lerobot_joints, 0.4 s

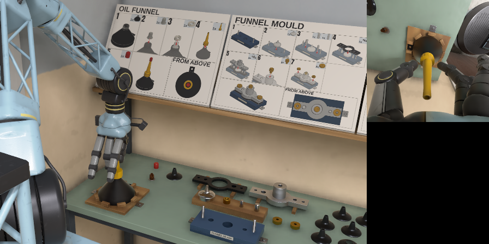R joints -52 42 -41 107 38 46 157, 655 237 958, 0 1 -100, -97 -24 0, 47, tips 0 -37 175, 30 117 163, 0 34 178, -30 117 163. Torso joints 539. Camera -384 -530 1607, 83 42 -37, 46 -88 3
{"j1.pos": -52.2, "j2.pos": 41.7, "j3.pos": -41.1, "j4.pos": 106.7, "j5.pos": 38.0, "j6.pos": 46.2, "j7.pos": 157.1, "grip.pos": 31, "thumb_x.pos": 0.0, "thumb_y.pos": -36.5, "thumb_z.pos": 175.3, "index_x.pos": 30.3, "index_y.pos": 117.3, "index_z.pos": 162.6, "middle_x.pos": 0.0, "middle_y.pos": 33.8, "middle_z.pos": 177.6, "ring_x.pos": -30.3, "ring_y.pos": 117.3, "ring_z.pos": 163.1, "t1.pos": 539.5}

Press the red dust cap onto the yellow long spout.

{"j1.pos": -47.1, "j2.pos": 39.6, "j3.pos": -37.8, "j4.pos": 108.1, "j5.pos": 38.3, "j6.pos": 41.6, "j7.pos": 144.9, "grip.pos": 22, "thumb_x.pos": 0.0, "thumb_y.pos": -30.4, "thumb_z.pos": 175.3, "index_x.pos": 30.3, "index_y.pos": 124.4, "index_z.pos": 157.1, "middle_x.pos": 0.0, "middle_y.pos": 26.5, "middle_z.pos": 177.6, "ring_x.pos": -30.3, "ring_y.pos": 124.3, "ring_z.pos": 156.8, "t1.pos": 539.5}
